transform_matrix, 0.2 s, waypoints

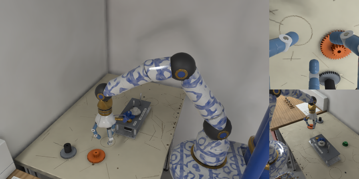R 534 33 74, 0 -2 -100, 40 92 -2, 54, tips 0 -35 147, 30 17 146, -30 17 147. Base. Camera 293 730 785, 14 -84 -52, -98 -19 4
matrix: -0.918 0.396 -0.004 0.534 0.396 0.918 -0.016 0.033 -0.003 -0.016 -1.000 0.074; gripper: 0.054; thumb: 0.000 -0.035 0.147; index: 0.030 0.017 0.146; middle: -0.030 0.017 0.147
base: 0.000 0.000 0.000

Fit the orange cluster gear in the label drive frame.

matrix: -0.941 0.338 0.000 0.556 0.338 0.941 -0.005 0.090 -0.001 -0.005 -1.000 0.057; index: 0.031 0.018 0.146; middle: -0.030 0.018 0.147
base: -0.001 0.000 0.000
